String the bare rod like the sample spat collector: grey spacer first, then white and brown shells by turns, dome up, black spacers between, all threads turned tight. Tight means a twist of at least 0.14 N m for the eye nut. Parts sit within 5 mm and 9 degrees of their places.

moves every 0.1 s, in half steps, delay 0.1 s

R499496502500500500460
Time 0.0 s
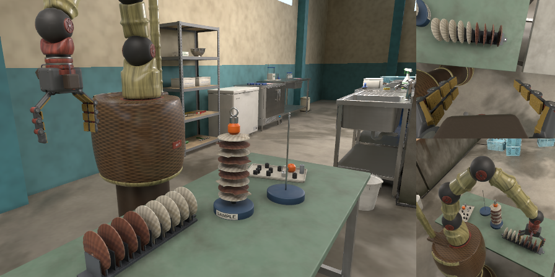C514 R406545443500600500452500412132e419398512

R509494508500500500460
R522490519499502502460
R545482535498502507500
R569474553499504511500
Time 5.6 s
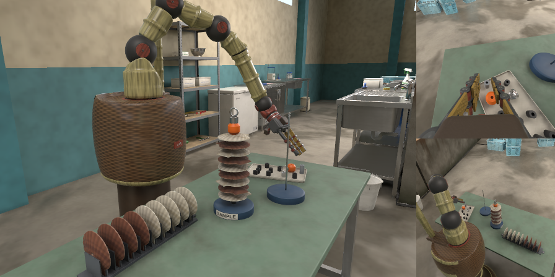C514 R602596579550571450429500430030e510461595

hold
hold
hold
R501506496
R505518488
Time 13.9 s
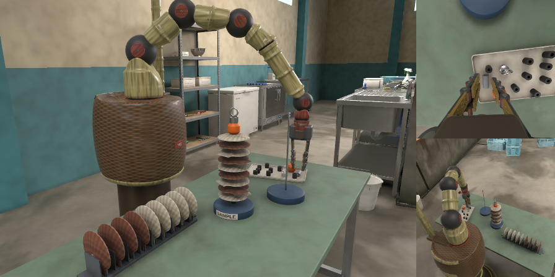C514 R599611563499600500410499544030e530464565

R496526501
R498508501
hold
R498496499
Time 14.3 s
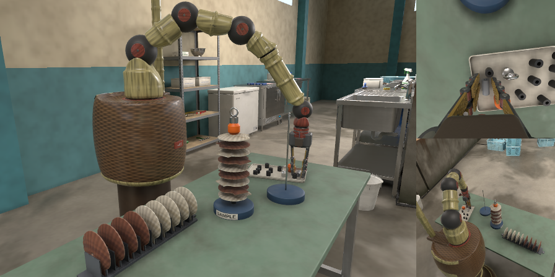C514 R599617564499600500410499544030e531467566

R498494499499500498479
R498496499
hold
hold
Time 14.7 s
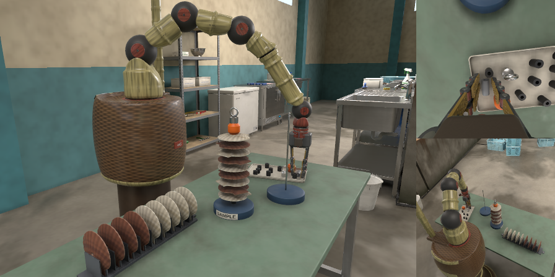C514 R598617564500600499410500544030e531467566

hold
hold
hold
hold
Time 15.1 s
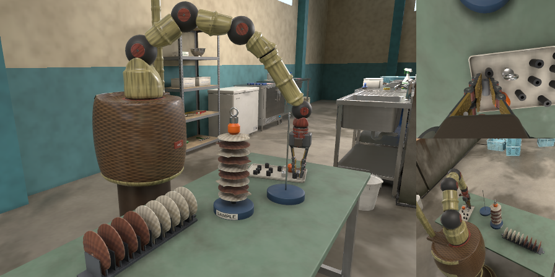C514 R599617564500600499410500544018e531467566

hold
hold
R498480499
R498460499
R499426498
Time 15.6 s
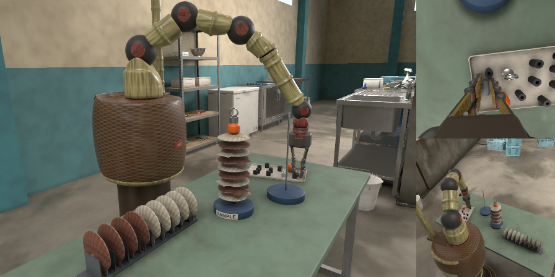C514 R599615564500600499410500544018e530464566

R495408497498500501500
R496408493492496502500
R492430486484490503500
R490458480474486503500
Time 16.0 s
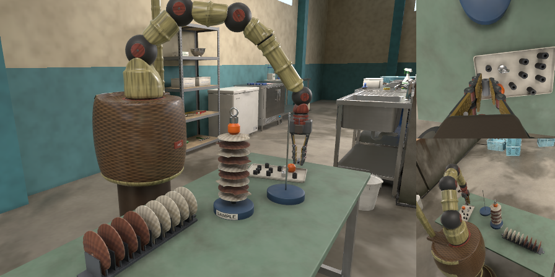C514 R598601563500600497410501543018e527453566

R488480474468482503500
R488492472465480502500
R487494470465480500500
R487492470463480500500
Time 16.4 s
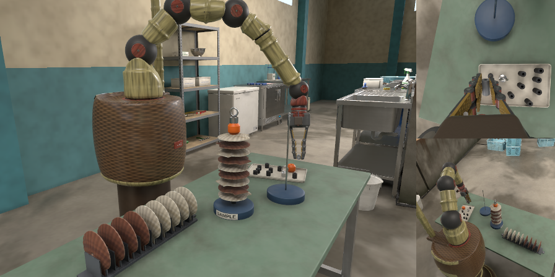C514 R597595558500598478405507531018e525450571

R487494468463480500500
R489492470465480500500
R487494470465480502500
R487492470463480502500
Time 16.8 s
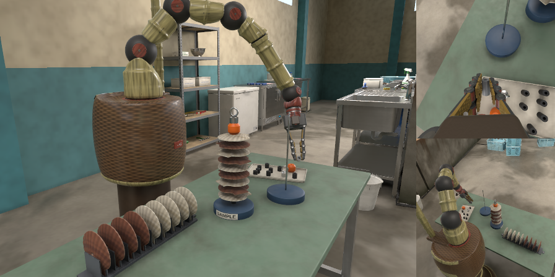C514 R595595552505589455402513515018e524452577

R485494471463480500500
R485496471465480500500
R488494472465480500500
R488494472463480500500
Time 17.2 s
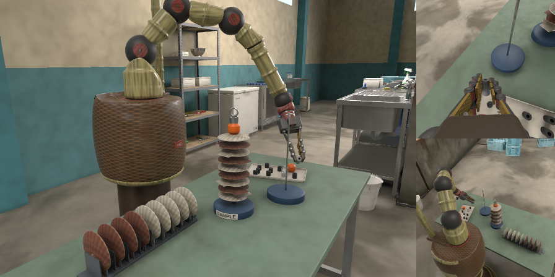C514 R592594546512576436401514499018e522456582

R488494472463480500500
R488492472465480502500
R487492470465480502500
R485494471465480502500
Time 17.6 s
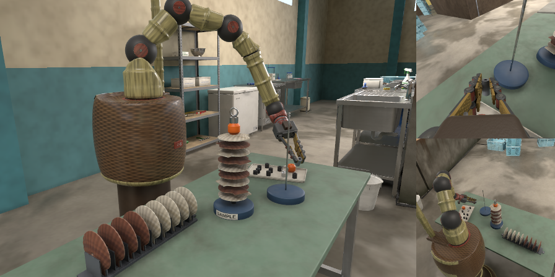C514 R591593541521558421402511482018e521463585

R488494472465480500500
R489492476469480501500
R490494480473484500500
R492494486479490500500
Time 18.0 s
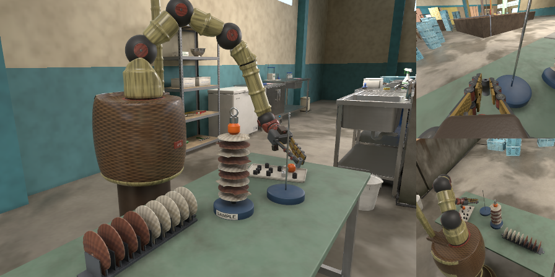C514 R589592535532539414406504467018e521471586

R493496490487494500500
R494496495494496500500
R494496495496498501500
hold
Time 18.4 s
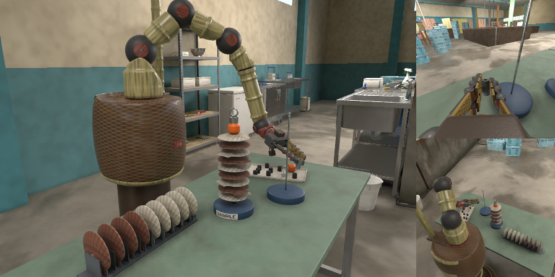C514 R588592533537530412408500461018e520475586

hold
hold
B499499500
B494494500
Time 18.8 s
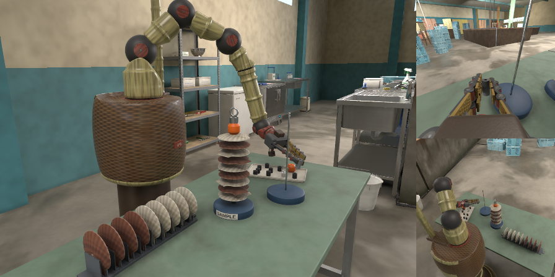C514 R588592533537529412408499461018e521476586

B485484500
B474472500
B465463500
B460459500
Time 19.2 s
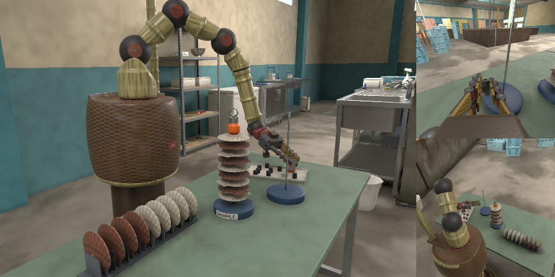C514 R578592530537529412408499461018e513475583

B459458500
B463462500
B470469500
B480480500
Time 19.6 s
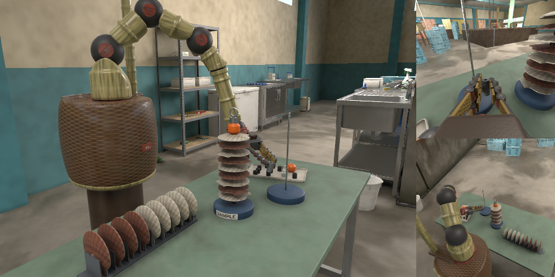C514 R555591523537529412408500461018e491475577

R504500501500500500500 B491491500
hold
hold
hold
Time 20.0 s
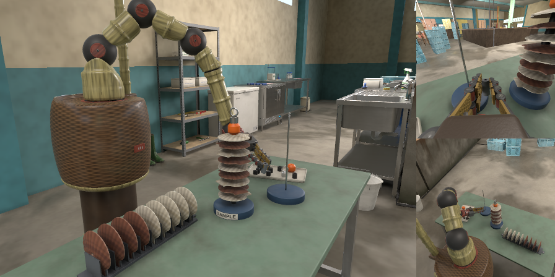C514 R552593522537529412408499461018e484476575

hold
hold
hold
hold
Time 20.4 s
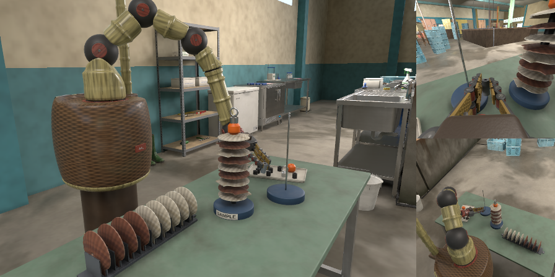C514 R551592521537529412408500461018e484475574

hold
R509496495
R521496492
R535496490
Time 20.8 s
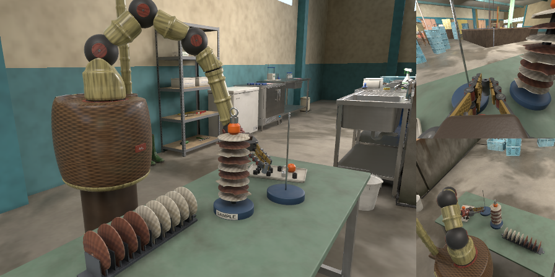C514 R553592521537529412408500461018e484476574

R538498489
R535496490
R521498492
R512494497
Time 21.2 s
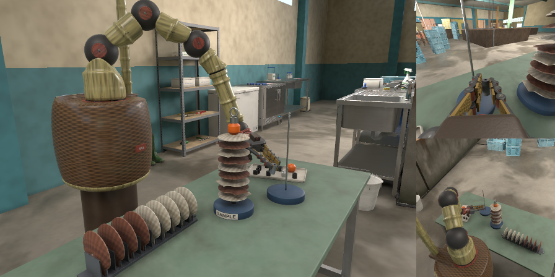C514 R560592519537529412408499461018e486479572

R504496499
hold
hold
hold
R498508499
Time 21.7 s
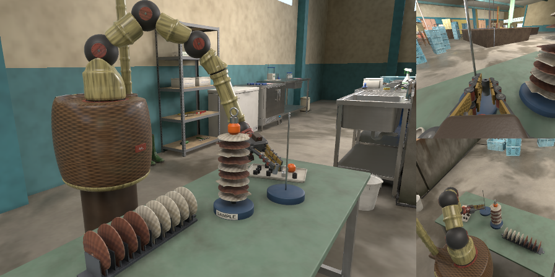C514 R562592519537529412408500461018e487479572

R498522499
R496542499
R498554499
R496550499
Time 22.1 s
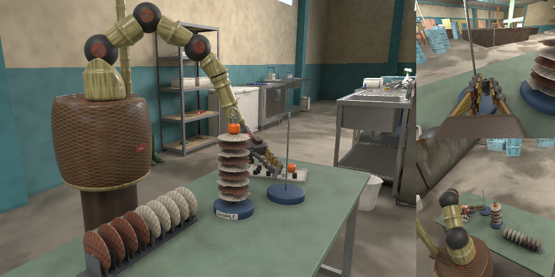C514 R562597519537529412408500461018e487484572

R498534499
R498518501
R496512499500500500510
R496506499500500500505
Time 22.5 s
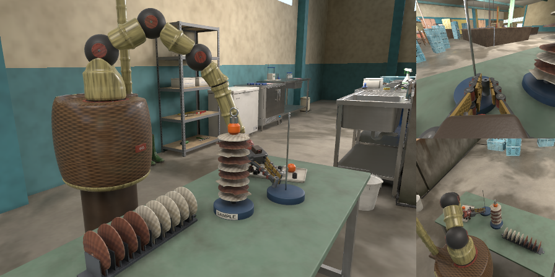C514 R562606519537529412408500461018e488492572

hold
hold
hold
hold
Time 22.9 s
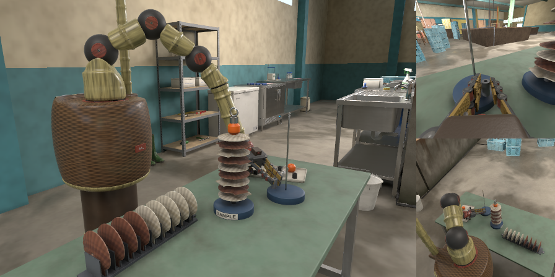C514 R562607519537529412408499461024e488494572

R498494501500500500511
hold
hold
R498496499
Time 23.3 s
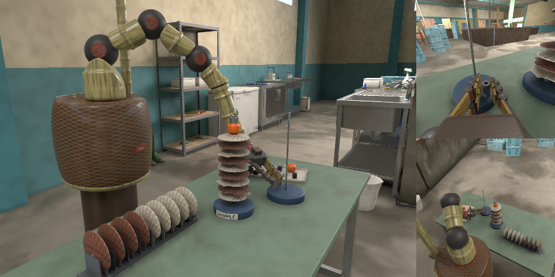C514 R562607519537529412408499461023e488493572

hold
hold
hold
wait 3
R498496499504500501500
